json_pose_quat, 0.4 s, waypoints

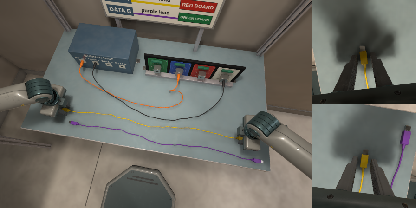R 522 -456 16, 0 -21 -98, -100 -1 0, 31. L 513 402 16, 0 21 -98, 100 1 0, 31. Base. Camera 364 -97 769, 32 7 -94, 18 -98 -2
{"right": {"position": [0.522, -0.456, 0.016], "rotation": [0.074, 0.707, -0.700, 0.075], "gripper": 0.031}, "left": {"position": [0.513, 0.402, 0.016], "rotation": [0.074, -0.698, -0.708, -0.074], "gripper": 0.031}, "base": [0.000, 0.000, 0.000]}

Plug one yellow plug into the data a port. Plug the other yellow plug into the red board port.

{"right": {"rotation": [0.070, 0.704, -0.703, 0.073], "gripper": 0.000}, "left": {"rotation": [0.073, -0.698, -0.708, -0.074], "gripper": 0.000}, "base": [0.000, 0.000, 0.001]}
